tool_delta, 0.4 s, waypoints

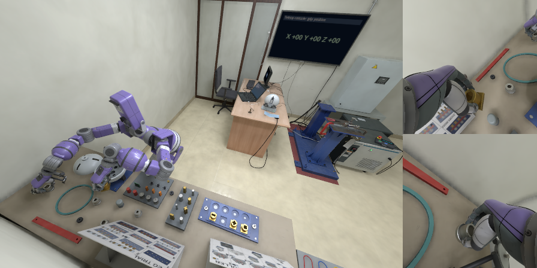R -946 913 509, -24 95 19, -63 0 -78, 29, tips 16 25 124, 24 69 125, 6 69 125, -10 42 56. L -499 757 447, 0 100 0, 55 1 83, 28, tips 16 -25 124, 24 -68 125, 6 -68 125, -11 -43 56. Base. Camera 1000, 3 63 78, 100 -6 0

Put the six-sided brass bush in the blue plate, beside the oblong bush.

R499493416501501500485t501520495i499489498m500490497r500501499 L500500499500500500485t501479494i498511497m500510496r500500500 B500500500
